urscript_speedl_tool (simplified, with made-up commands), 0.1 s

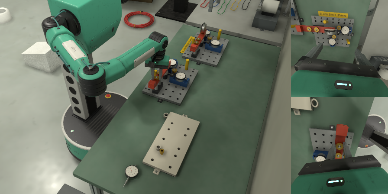R 53 906 1051, 0 100 0, -99 0 17, 25. L 392 756 1499, 0 100 0, 53 0 85, 110. Base. Camera 1028, 0 71 71, 100 0 0

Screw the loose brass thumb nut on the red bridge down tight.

right: speedl(in_tool([0.000, 0.000, 0.000, 0.00, 0.00, 0.00]), a=5)
right: rq_move(163)
left: speedl(in_tool([0.000, 0.000, 0.000, 0.00, 0.00, 0.00]), a=5)
left: rq_move(0)
set_base([0.000, 0.000, 0.00])
